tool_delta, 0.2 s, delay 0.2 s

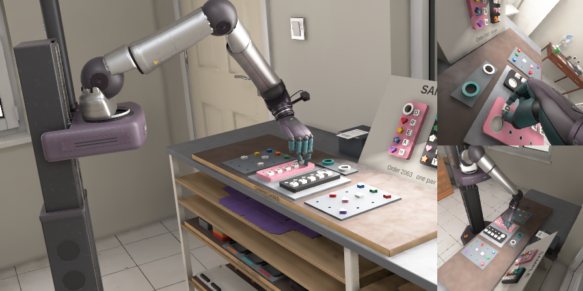R 196 580 1692, 0 100 0, 48 0 -88, 5, tips 15 33 125, 16 60 126, 7 45 62, -10 43 56, -22 42 51. Base. Camera 639, -3 29 96, 99 10 0

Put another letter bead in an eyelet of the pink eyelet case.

R498500500500500500495t501511497i502488496m500500500r500500500l501499501 B500500500
